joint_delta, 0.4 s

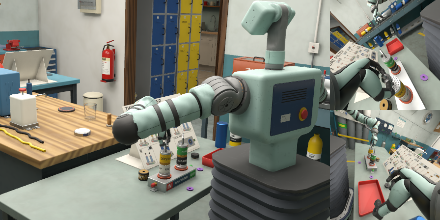R joints 26 68 -18 104 138 -93 3, 380 -272 229, -37 21 -91, 50 87 0, 36, tips 13 6 94, 13 73 95, 5 37 62. L joints 25 70 -34 125 105 -65 6, 342 194 172, -16 -10 -98, -48 88 -1, 10, tips 16 -23 91, 16 -53 92, 5 -38 53. Torso joints 324. Base. Camera -837 1138 722, 76 -60 -26, -61 -79 4

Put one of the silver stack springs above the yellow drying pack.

R500500500500500500500501t500500500i500500499m500500499 L483481488483473512479490t500491496i501512495m500500500 B500500500
